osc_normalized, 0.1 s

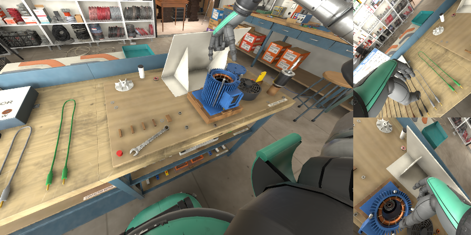R 491 -400 223, -33 -8 -94, 92 20 -34, 64, tips 15 -9 124, 15 97 125, 6 44 74, -10 40 66, -21 39 60. L 378 325 275, -1 0 -100, -98 18 1, 40, tips 15 -19 124, 21 -74 126, 4 -75 125, -12 -75 122, -27 -77 109. Base. Head -25 43. Camera 135 -35 416, 56 -31 -77, -41 -91 6

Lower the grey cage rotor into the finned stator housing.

[-0.007, -0.017, 0.050, 0.000, 0.000, -0.007, 0.04, 0.000, 0.018, -0.005, 0.000, -0.032, -0.034, 0.000, 0.000, 0.000, 0.000, 0.000, 0.000, 0.000, 0.000, 0.000, 0.000, 0.000, 0.000, 0.000, 0.000, 0.000, 0.17, 0.000, 0.000, 0.000, 0.000, 0.000, 0.000, 0.000, 0.000, 0.000, 0.000, 0.000, 0.000, 0.000, 0.000, 0.000, 0.000, 0.000, 0.000, 0.000, 0.000]
